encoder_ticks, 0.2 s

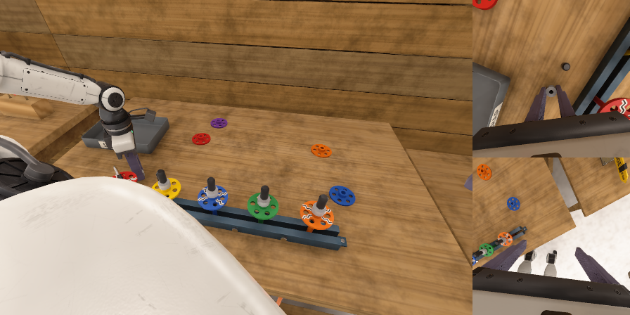R joints 117 15 -98 71 -65 98 -124, 503 -70 293, 0 0 -100, 0 -100 0, 128. L joints 43 114 -80 100 104 -55 146, 209 626 18, 0 0 -100, -29 -96 0, 26. Torso joints 338. Base. Head 49 42. Camera 125 63 514, 49 56 -67, 75 -66 0
3384,2223,934,2856,1309,3165,633,128,2542,3348,1140,3181,3236,1421,3704,26,338,0,0,2048,2605,2526

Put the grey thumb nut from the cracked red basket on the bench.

3384,2222,934,2855,1309,3165,633,128,2539,3345,1133,3182,3232,1432,3708,0,338,0,0,2048,2605,2526
